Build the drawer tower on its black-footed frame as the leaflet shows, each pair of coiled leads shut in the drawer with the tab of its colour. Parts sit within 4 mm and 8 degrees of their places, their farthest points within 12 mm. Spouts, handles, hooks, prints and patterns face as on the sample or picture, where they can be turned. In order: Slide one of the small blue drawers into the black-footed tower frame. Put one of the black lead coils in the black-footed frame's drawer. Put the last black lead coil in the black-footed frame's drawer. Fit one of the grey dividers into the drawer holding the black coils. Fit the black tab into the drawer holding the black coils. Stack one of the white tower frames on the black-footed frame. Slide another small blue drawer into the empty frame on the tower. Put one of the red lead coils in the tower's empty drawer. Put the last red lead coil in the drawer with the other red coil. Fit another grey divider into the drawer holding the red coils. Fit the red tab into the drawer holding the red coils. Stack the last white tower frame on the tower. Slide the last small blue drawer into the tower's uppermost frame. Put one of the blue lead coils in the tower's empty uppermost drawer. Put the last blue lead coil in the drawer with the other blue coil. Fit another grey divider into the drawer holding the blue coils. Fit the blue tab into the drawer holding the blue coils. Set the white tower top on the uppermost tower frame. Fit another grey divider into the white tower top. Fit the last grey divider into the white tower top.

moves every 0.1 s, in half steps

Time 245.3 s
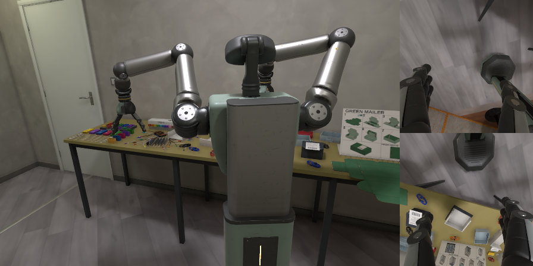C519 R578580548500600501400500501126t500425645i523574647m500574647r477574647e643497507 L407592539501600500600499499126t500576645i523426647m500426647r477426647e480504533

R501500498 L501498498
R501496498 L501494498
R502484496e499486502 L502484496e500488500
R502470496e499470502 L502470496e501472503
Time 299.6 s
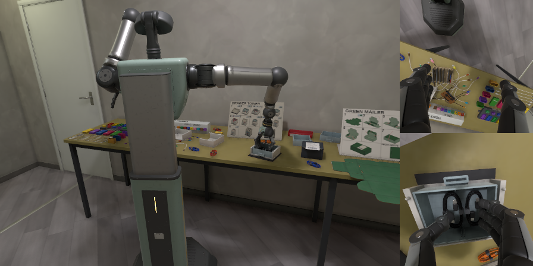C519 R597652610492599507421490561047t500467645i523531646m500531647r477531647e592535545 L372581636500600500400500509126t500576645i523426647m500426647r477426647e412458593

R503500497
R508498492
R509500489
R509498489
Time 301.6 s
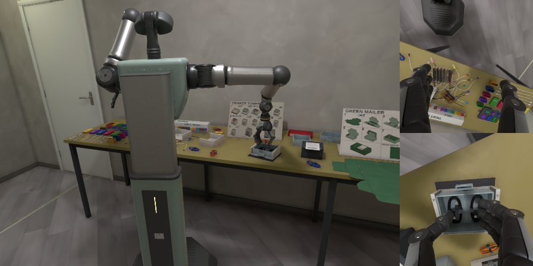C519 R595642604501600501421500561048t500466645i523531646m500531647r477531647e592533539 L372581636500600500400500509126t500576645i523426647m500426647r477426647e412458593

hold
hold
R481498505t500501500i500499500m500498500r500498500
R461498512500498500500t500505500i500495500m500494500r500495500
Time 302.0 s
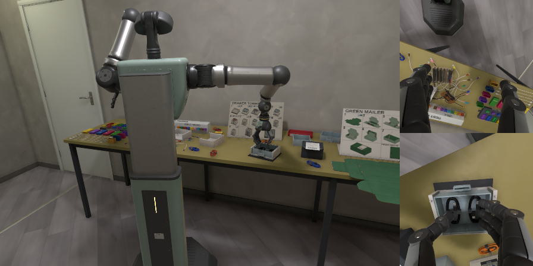C519 R593642605501600501421500561046t500466645i523531646m500530647r477530647e592533539 L372581636500600500400500509126t500576645i523426647m500426647r477426647e412458593

R433498522499494502500t500508500i500492500m500491500r500491500
R412498529499492502500t500511500i500489500m500489500r500489500
R403498531501490503500t500511500i500489500m500489500r500489500
R400498532501490503500t500511500i500488500m500489500r500488500
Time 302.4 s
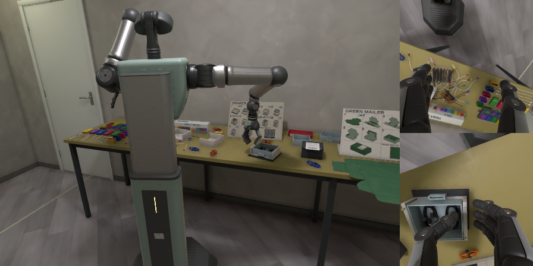C519 R575642611499600501417499556024t500477645i523519646m500518647r477519647e592534546 L372582636500600500400500509126t500576645i523426647m500426647r477426647e412458593

R398498534501492503500t500511500i500490500m500494500r500495500
R398498534501492503500t500504500i500495500m500494500r500495500
R400498532501490503500t500504500i500496500r500496500e486506572
R398498534501490503500t500501500i500499500m500499500r500499500e481506579
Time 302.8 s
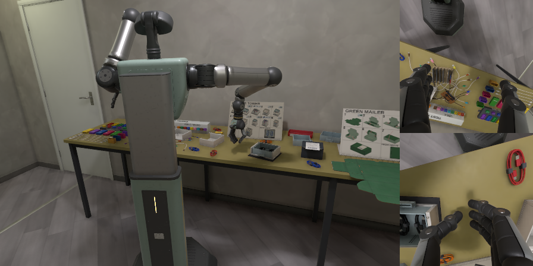C519 R553642619498600502413497550010t500484645i523512647m500512647r477512647e589536560 L372581636500600500400500509126t500576645i523426647m500426647r477426647e413458593

R399498534501492503500t500506498i500497499m500497499r500497499e475506581
R400498532501492503500t500501500i500499500m500499500r500499500e469514580
R400498532501490503500m500499500e465516579
R398498532501490503500t500504499i500497499m500497499r500497499e457514584
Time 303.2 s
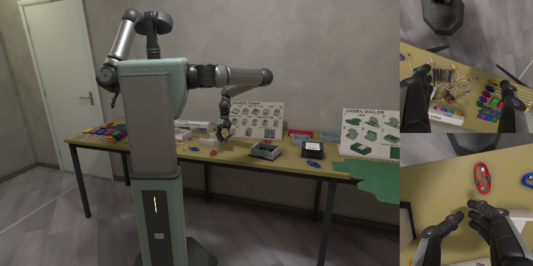C519 R531642627496600502410495544007t500486644i523511646m500511647r477511647e583539577 L372581636500600500400500509126t500576645i523426647m500426647r477426647e413458593

R398498534501490503500t500500501i500500501m500499500r500499500e449510587
R400498532501492503500t500501500i500499500
R398498534501492503500t500504498i500498499m500498499r500498499
R398498532501490503500t500500501i500501500m500501500r500501500
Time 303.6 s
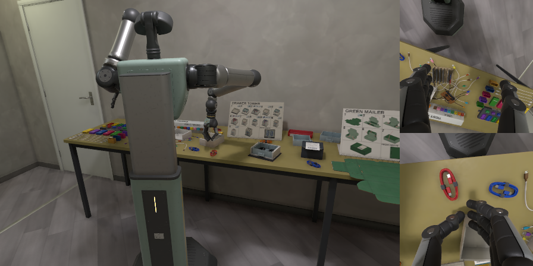C519 R509642635494600502408494538002t500489644i523509646m500509646r477509646e572541595 L372581636500600500400500509126t500576645i523426647m500426647r477426647e413458593

R400498532501490503500t500500501
R398498534501490503500
R400498532502492501500e419504566
R399498534502492501500
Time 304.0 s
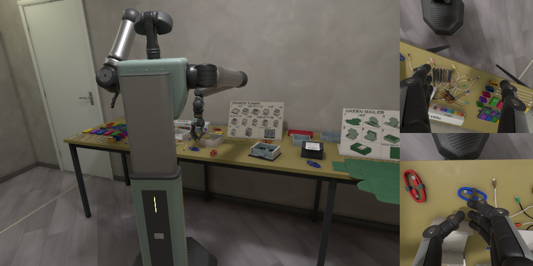C519 R488642642493600502405493532005t500488645i523511647m500510646r477511646e556544610 L372581636500600500400500509126t500576645i523426647m500426647r477426647e413458593

R402498533501490503500
R401498531501490503500
R400498532501492503500
R402498533501492503500
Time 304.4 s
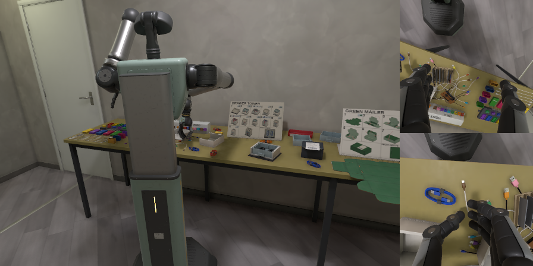C519 R466642650491600501404491525005t500488645i523511647m500510646r477511646e538546620 L372582636500600500400500509126t500576645i523426647m500426647r477426647e413458593

R402498533501490503500
R410498530503492503500e410496526
R431498521503494503500e430494517
R453498515502496501500e452504506
